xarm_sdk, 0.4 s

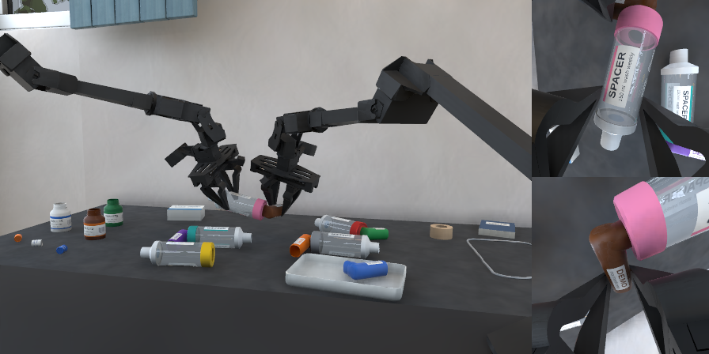R 564 -52 869, 34 17 -93, 24 94 26, 22. L 532 56 889, 34 -20 -92, -91 16 -38, 42. Camera -369 -242 1060, 97 23 -12, 23 -97 1
right.set_servo_cartesian([564.2, -51.5, 869.5, 164.5, 16.0, 161.0])
right.set_gripper_position(280)
left.set_servo_cartesian([532.4, 55.5, 889.5, -157.6, -7.2, -103.0])
left.set_gripper_position(544)

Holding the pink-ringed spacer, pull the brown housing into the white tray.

right.set_servo_cartesian([561.9, -49.2, 873.9, 163.0, 15.8, 161.6])
right.set_gripper_position(152)
left.set_servo_cartesian([529.4, 57.0, 896.0, -158.4, -6.9, -103.2])
left.set_gripper_position(415)
